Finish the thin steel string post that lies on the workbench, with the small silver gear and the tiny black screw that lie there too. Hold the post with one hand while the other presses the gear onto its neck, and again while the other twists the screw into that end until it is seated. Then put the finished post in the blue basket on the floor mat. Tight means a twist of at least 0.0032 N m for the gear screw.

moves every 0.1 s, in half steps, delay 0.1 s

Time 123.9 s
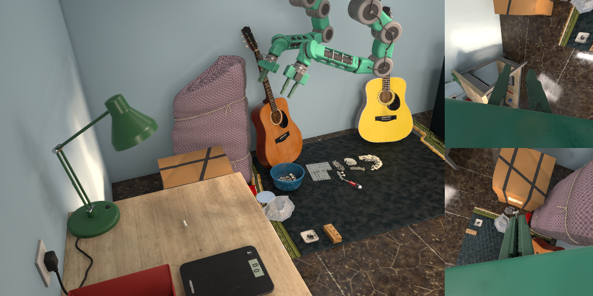C531 R529716779449582475431478568004e634673856 L554701694448582475584554502030e675679724

R500544500e500546500 L500544500e500546500
R500546500e500546500 L500546500e500546500
R500546500e500546500 L500546500e500546500
R500546500e500546500 L500546500e500546500
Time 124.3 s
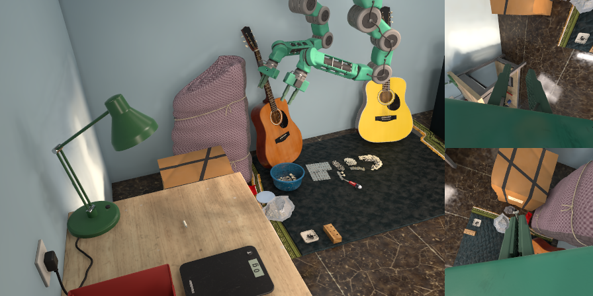C531 R529725779449582475431477568004e634682856 L554710694448582475584554502030e675688724

R500544500e500544500 L500542500e500544500
R500546500e500544500 L500546500e500544500
R500546500e500544500 L500546500e500546500
R500542500e500546500 L500544500e500546500
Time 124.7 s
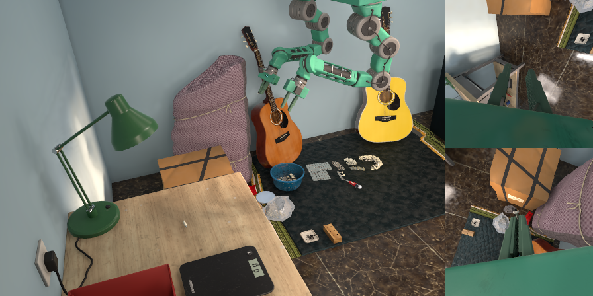C531 R529734779449582475431478568004e634691856 L554719694448582475584554502030e675697724

R500544500e500546500 L500544500e500546500
R500546500e500546500 L500546500e500546500
R500548500e500546500 L500548500e500546500
R500546500e500546500 L500546500e500546500
